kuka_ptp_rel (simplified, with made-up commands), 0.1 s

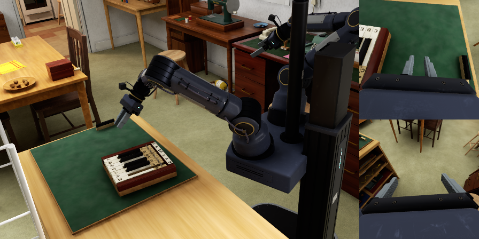R joints 13 -44 -14 137 13 37 119, 298 -308 246, 80 14 -59, 23 -97 9, 110. L joints 25 43 38 93 84 -81 116, 560 370 99, 25 66 -71, 93 -36 -1, 25. Torso joints 461. Base. Camera -545 1221 844, 59 -65 -48, -77 -63 -9

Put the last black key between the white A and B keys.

L: PTP_REL {A1 -2.57, A2 2.95, A3 -0.61, A4 -5.41, A5 -0.13, A6 -0.82, A7 -2.00}
